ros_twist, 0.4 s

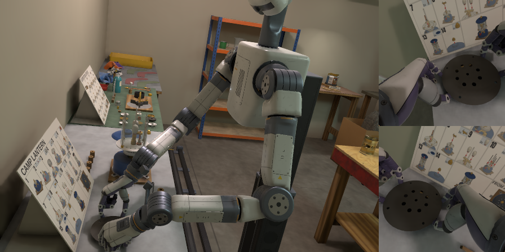R 530 159 839, -4 34 -94, 99 11 0, 33, tips 14 14 124, 15 80 125, 7 44 75, -10 41 66, -21 39 59. L 515 301 839, 4 -34 -94, -99 -10 0, 33, tips 14 -14 124, 15 -80 125, 6 -43 75, -10 -40 66, -21 -39 60. Base. Camera 513 1137 1538, -19 -92 -33, -98 14 15

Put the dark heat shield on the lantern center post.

right_twist: {linear: {x: 0.001, y: 0.001, z: 0.011}, angular: {x: 0.00, y: 0.00, z: 0.00}}
right_gripper: {position: 0.032}
right_thumb: {thumb_x: 0.000, thumb_y: 0.000, thumb_z: 0.000}
right_index: {index_x: -0.002, index_y: -0.002, index_z: 0.002}
right_middle: {middle_x: 0.000, middle_y: 0.000, middle_z: 0.000}
right_ring: {ring_x: 0.000, ring_y: 0.000, ring_z: 0.000}
right_little: {little_x: 0.000, little_y: 0.000, little_z: 0.000}
left_twist: {linear: {x: 0.001, y: -0.002, z: 0.011}, angular: {x: 0.00, y: 0.00, z: 0.00}}
left_gripper: {position: 0.032}
left_thumb: {thumb_x: 0.004, thumb_y: -0.001, thumb_z: 0.002}
left_index: {index_x: 0.001, index_y: 0.003, index_z: 0.000}
left_middle: {middle_x: 0.000, middle_y: 0.000, middle_z: 0.000}
left_ring: {ring_x: 0.000, ring_y: 0.000, ring_z: 0.000}
left_little: {little_x: 0.000, little_y: 0.000, little_z: 0.000}
cmd_vel: {linear: {x: 0.000, y: 0.000}, angular: {z: 0.000}}
